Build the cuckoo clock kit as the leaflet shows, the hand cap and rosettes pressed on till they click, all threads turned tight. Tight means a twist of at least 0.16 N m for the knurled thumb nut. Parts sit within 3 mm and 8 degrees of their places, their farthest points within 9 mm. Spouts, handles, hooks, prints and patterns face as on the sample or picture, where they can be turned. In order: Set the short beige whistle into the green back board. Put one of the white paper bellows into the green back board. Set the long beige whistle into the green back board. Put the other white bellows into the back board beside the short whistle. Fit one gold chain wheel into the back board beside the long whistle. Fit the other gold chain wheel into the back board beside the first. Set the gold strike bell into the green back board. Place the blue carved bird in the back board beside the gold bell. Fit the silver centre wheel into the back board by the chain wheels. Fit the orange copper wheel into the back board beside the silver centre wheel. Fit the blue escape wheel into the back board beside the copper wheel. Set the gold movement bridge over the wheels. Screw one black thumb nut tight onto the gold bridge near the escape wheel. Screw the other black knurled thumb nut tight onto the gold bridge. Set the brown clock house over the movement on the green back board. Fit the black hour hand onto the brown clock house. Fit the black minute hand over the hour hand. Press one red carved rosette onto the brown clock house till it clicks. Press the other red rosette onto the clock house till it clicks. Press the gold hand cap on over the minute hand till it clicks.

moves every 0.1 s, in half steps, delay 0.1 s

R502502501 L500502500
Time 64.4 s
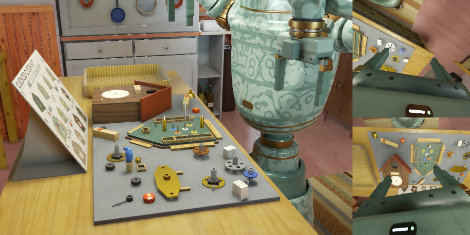C521 R504532542501600500544499410110e495488613 L565560441500600501544501410110e634527443

B501504497
B504513489
B507526478
B511538469
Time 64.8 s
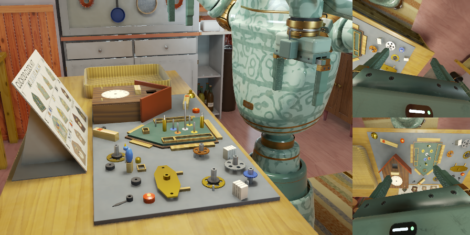C521 R504532542501600499542499409110e496488612 L563559439500600500542500409110e632527441

B514547462
B516552457
L500502500 B516553456
B516551458
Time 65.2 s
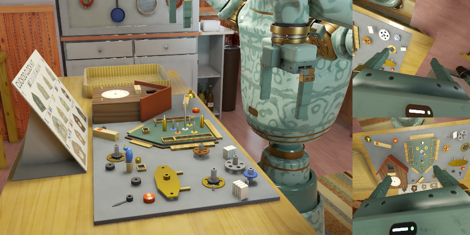C521 R503532531501600500531500405110e503488604 L549560422501600501531501405110e620527418

B514547462
B511538469
B508526478
B504513489
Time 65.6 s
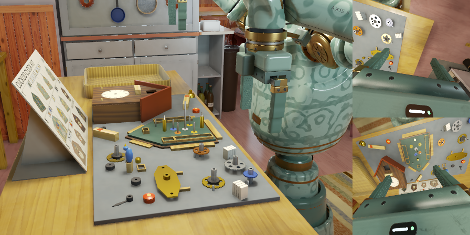C521 R501532521501600500520500402110e510488593 L535560408501600501520501402110e602527394

hold
hold
hold
hold
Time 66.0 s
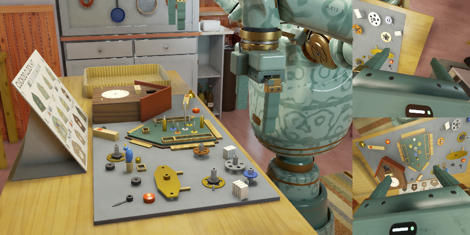C521 R501532522501600500520499402110e510488592 L535560408501600501520500402110e602527393

hold
hold
hold
hold
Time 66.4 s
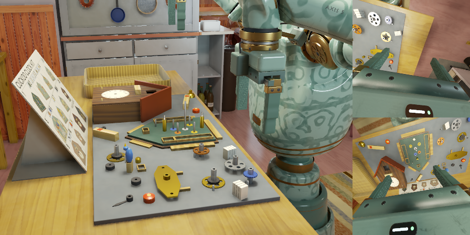C521 R501532522501600500520500402110e510488592 L534560408501600501520501402110e602527393

R500502500
hold
R502500501 L502500501
Re504504498 Le496508499
Re503510497 Le493516499
Re503514497 Le490520499
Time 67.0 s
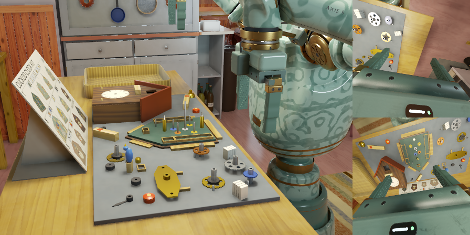C521 R501532522501600500520499402110e510490592 L535560408501600501520500402110e601529393

R500502500e503510497 Le493514499
Re503506497 L502502501
hold
hold
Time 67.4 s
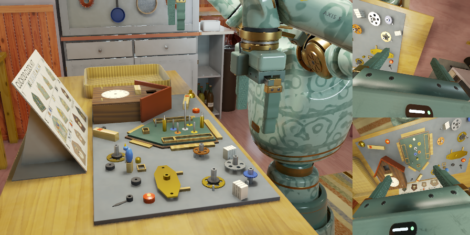C521 R500532522501600500520499402110e511491592 L534560408501600501520500402110e600532393

R502502501
hold
hold
R487518497500506500495
R471534491500512500485
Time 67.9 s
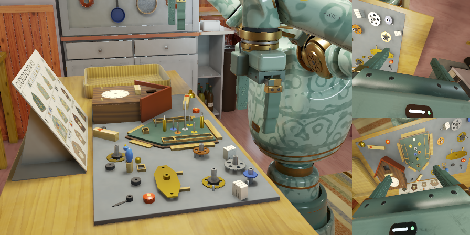C521 R500532522501600500519499402110e511491592 L535560408501600501520500402110e600532393

R450554484500518500500
R437568481500524500489
R430576480500528500500
R427578480499528502489
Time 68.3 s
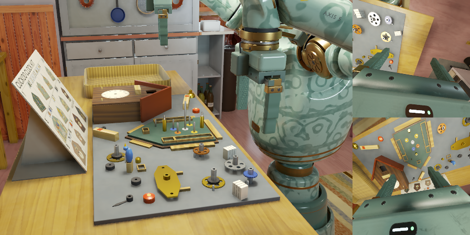C521 R487546518501600500502500400084e504499587 L534560408501600501520500402110e600532393

R427578480499528502500
R427578478499528502490
R427578478499528502500
R427580478500528500489
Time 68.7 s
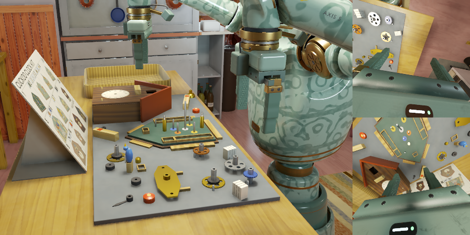C521 R473560514501600500484500401063e500507582 L534560408501600501520500402110e600532393

R429578479500528500500
R426580479500528503490
R429582479500528503500
R433582480499526502496
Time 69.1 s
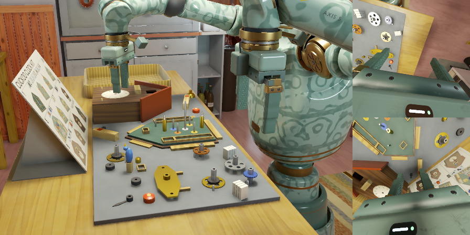C521 R456579509502600500462501408042e497523567 L534560408501600501520500402110e600532393

R449584486499520502500
R468582491500514503500
R484564494
R494544498
